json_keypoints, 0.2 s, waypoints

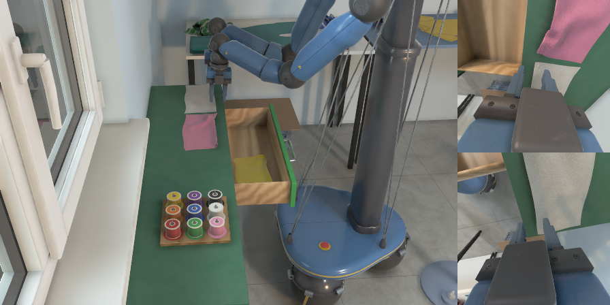R 498 -334 807, 5 0 -100, 100 0 5, 38. L 496 -150 809, 6 1 -100, 100 0 6, 38. Base. Camera 565 1553 1682, -5 -83 -55, -100 7 0
{"right": {"points": [491.5, -334.6, 927.3, 468.8, -334.2, 805.9, 526.9, -334.3, 809.0]}, "left": {"points": [489.4, -151.2, 928.7, 525.3, -150.5, 810.6, 467.2, -150.2, 807.2]}, "base": [0.0, 0.0, 0.000]}

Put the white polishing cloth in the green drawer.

{"right": {"points": [511.3, -356.2, 913.0, 486.8, -356.5, 792.0, 544.9, -356.6, 794.2]}, "left": {"points": [508.0, -172.8, 914.4, 542.3, -172.7, 795.8, 484.2, -172.4, 793.2]}, "base": [0.0, -0.1, 0.000]}
